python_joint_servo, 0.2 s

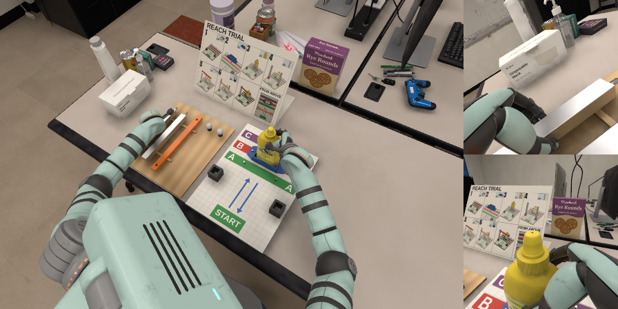R joints 55 14 -35 73 46 -56 83, 633 55 142, 7 69 -72, 99 -10 1, 68, tips 13 -1 104, 18 79 105, 4 80 106. L joints 32 44 -12 69 35 -89 124, 567 528 33, 29 -3 -96, -11 -99 0, 23, tips 13 -20 105, 17 -56 105, 3 -56 106. Torso joints 242. Base. Camera 97 -126 975, 44 28 -85, 46 -89 -6
right.servo_j([0.965, 0.250, -0.615, 1.271, 0.796, -0.969, 1.445])
right.gripper.move(0.068)
right.move_thumb(0.013, -0.001, 0.104)
right.move_index(0.018, 0.079, 0.105)
right.move_middle(0.004, 0.080, 0.106)
left.servo_j([0.563, 0.776, -0.209, 1.201, 0.614, -1.552, 2.156])
left.gripper.move(0.023)
left.move_thumb(0.013, -0.020, 0.105)
left.move_index(0.017, -0.056, 0.105)
left.move_middle(0.003, -0.056, 0.106)
torso.move(0.242)
base.move(0.000, 0.000, 0.000)

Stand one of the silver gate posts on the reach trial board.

right.gripper.move(0.069)
right.move_thumb(0.013, -0.002, 0.104)
left.gripper.move(0.005)
left.move_thumb(0.014, -0.038, 0.100)
left.move_index(0.017, -0.046, 0.102)
left.move_middle(0.004, -0.051, 0.103)
